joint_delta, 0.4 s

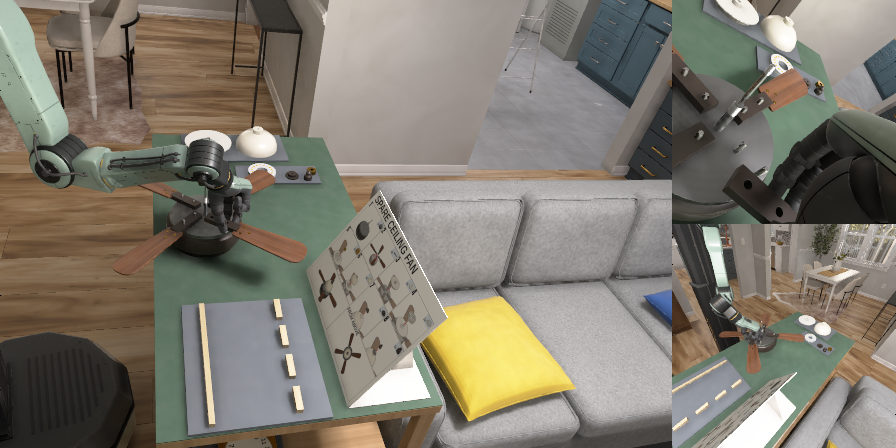R joints 37 12 100 34 -100 -76, 525 -193 140, 5 -11 -99, 68 73 -5, 20, tips 20 35 149, 31 74 150, 8 74 150, -14 51 67. Torso joints 803. Base. Camera 172 -1248 1014, 43 68 -60, 89 -42 16

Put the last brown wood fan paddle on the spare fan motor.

R435444550453618663485t505533488i498483494m499484493r500499501 B500500500
